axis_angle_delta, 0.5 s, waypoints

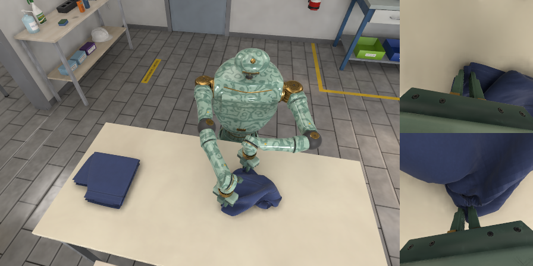R 688 -74 16, 1 0 -100, 52 85 1, 9. L 473 29 15, 1 1 -100, 69 73 1, 13. Base. Camera 1198 -98 1106, -65 -11 -75, -13 99 -3

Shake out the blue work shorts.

right position: 0.0 0.0 -0.4; rotation: -0.65 0.76 0.03 0.5; gripper: 0.4
left position: 0.0 0.0 -0.3; rotation: 0.58 -0.14 -0.80 0.3; gripper: 0.0
base: 0.0 0.0 0.0
